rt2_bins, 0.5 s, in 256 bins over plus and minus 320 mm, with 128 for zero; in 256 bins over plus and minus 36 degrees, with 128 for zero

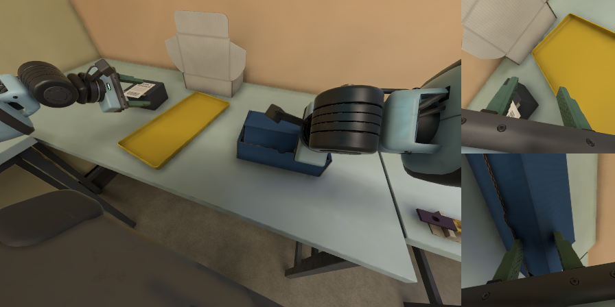R 551 -30 114, 66 5 -75, 75 7 66, 47. L 561 476 134, 87 -14 -48, -49 -46 -74, 60. Base. Head 22 49. Camera 219 29 394, 61 24 -76, 37 -93 0

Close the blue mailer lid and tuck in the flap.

0 123 127 124 125 178 128 114 125 167 128 184 130 84 116 128 128 128 128 128
